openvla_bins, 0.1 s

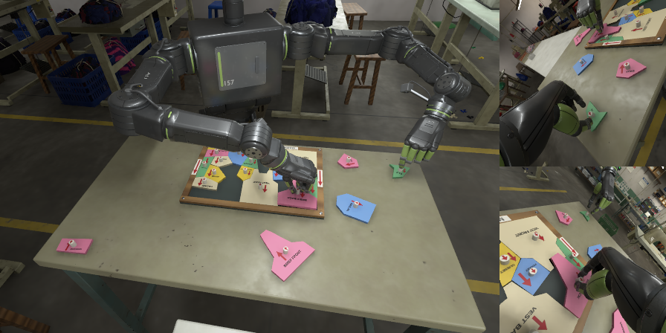R 134 61 760, 9 73 68, 99 -12 0, 2, tips 15 33 124, 16 56 126, 6 45 64, -10 42 57, -21 41 52. L 454 -17 812, 1 75 67, 66 -50 56, 15, tips 15 -26 125, 15 -68 126, 6 -44 74, -10 -40 66, -22 -39 59. Base. Camera 608, -3 -73 -69

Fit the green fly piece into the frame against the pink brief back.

128 129 129 128 128 128 0 128 128 128 128 128 128 128 128 128 128 128 128 128 128 128 128 128 128 128 128 128 38 128 128 128 128 128 128 128 128 128 128 128 128 128 128 128 128 128 128
